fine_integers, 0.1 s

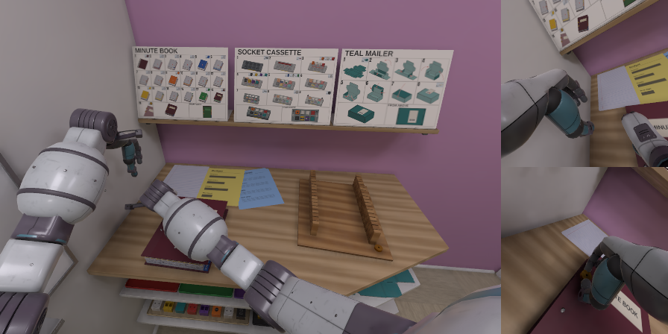R 861 -33 54, 7 -2 -100, 95 -32 7, 8, tips 22 38 132, 26 78 135, 9 56 78. L 922 41 282, 6 -2 -100, -98 20 -6, 52, tips 21 -22 153, 30 -94 154, 6 -94 154. Base. Head -26 34. Camera 123 -39 737, 75 -36 -56, -44 -90 0
86111,-3323,5362,25037,17981,622,814,2223,3824,13210,2620,7789,13485,874,5568,7849,92193,4133,28179,-19695,24051,-747,5174,2145,-2210,15315,2967,-9401,15435,554,-9447,15405,0,0,0,-4525,5925

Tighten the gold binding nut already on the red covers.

86020,-3281,5362,26109,16415,530,0,2898,5530,12506,2885,6099,12684,877,5572,7841,92175,4137,28232,-19694,24051,-751,5203,2115,-2205,15312,2964,-9405,15432,578,-9414,15447,4,19,4,-4515,5929
